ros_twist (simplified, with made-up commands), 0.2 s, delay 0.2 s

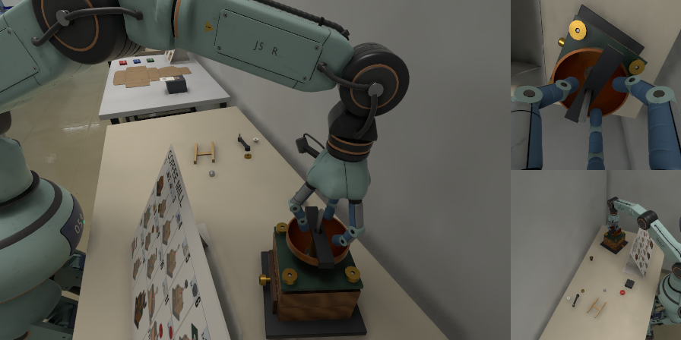R 543 -354 961, -7 2 -100, 93 -35 -7, 49, tips 0 -33 147, 28 16 147, -28 16 146. Base. Camera 314 -606 1303, 30 76 -57, 93 -37 -1

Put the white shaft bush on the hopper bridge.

twist: {linear: {x: 0.082, y: 0.199, z: 0.044}, angular: {x: 0.01, y: -0.06, z: -0.18}}
gripper: {position: 0.042}
thumb: {thumb_x: 0.000, thumb_y: 0.015, thumb_z: -0.003}
index: {index_x: -0.022, index_y: -0.010, index_z: -0.005}
middle: {middle_x: 0.018, middle_y: -0.010, middle_z: -0.002}
cmd_vel: {linear: {x: 0.000, y: 0.000}, angular: {z: 0.00}}
